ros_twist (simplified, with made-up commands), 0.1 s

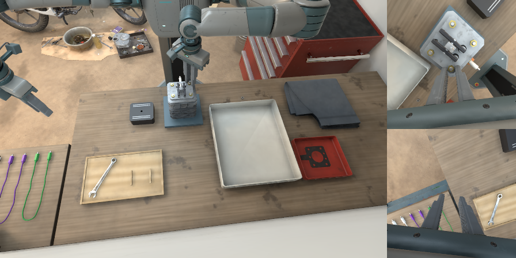R 559 -510 226, 0 0 -100, 52 85 0, 33. L 447 21 182, 0 0 -100, -68 -74 0, 18. Base. Camera 973 -44 813, -43 7 -90, 12 99 2

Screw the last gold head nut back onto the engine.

right_twist: {linear: {x: 0.000, y: 0.000, z: 0.000}, angular: {x: 0.00, y: 0.00, z: 0.00}}
right_gripper: {position: 0.033}
left_twist: {linear: {x: -0.002, y: -0.009, z: 0.000}, angular: {x: 0.00, y: 0.01, z: 1.10}}
left_gripper: {position: 0.018}
cmd_vel: {linear: {x: 0.000, y: 0.000}, angular: {z: 0.00}}
